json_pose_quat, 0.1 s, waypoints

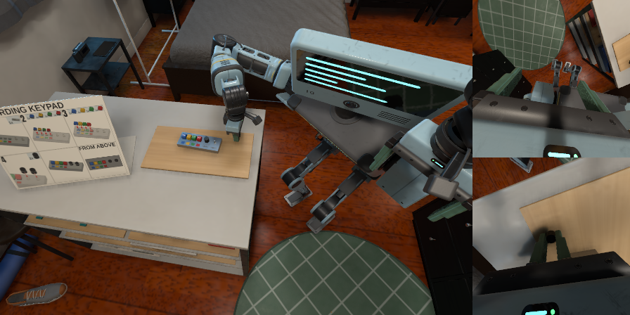R 393 -256 28, 0 0 -100, 74 67 0, 18. L 355 248 373, 0 0 -100, 0 -100 0, 110. Base. Camera 693 236 766, -27 -47 -84, -83 56 -4
{"right": {"position": [0.393, -0.256, 0.028], "rotation": [0.000, 0.404, 0.915, -0.001], "gripper": 0.018}, "left": {"position": [0.355, 0.248, 0.373], "rotation": [0.000, 1.000, 0.000, 0.000], "gripper": 0.110}, "base": [0.000, 0.000, 0.000]}

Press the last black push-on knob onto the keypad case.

{"right": {"position": [0.403, -0.259, 0.068], "rotation": [0.001, 0.406, 0.914, 0.000], "gripper": 0.000}}
